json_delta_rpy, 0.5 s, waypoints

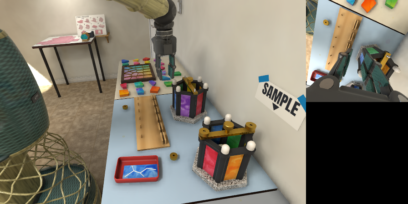R 762 -23 195, 1 -1 -100, 100 10 1, 36. Camera 650 -689 480, 7 84 -53, 99 -11 -5

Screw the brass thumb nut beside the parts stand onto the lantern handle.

{"arm": {"position": {"x": -169.1, "y": 50.2, "z": -77.4}, "rotation": {"roll": 0.2, "pitch": 0.5, "yaw": 7.1}}}
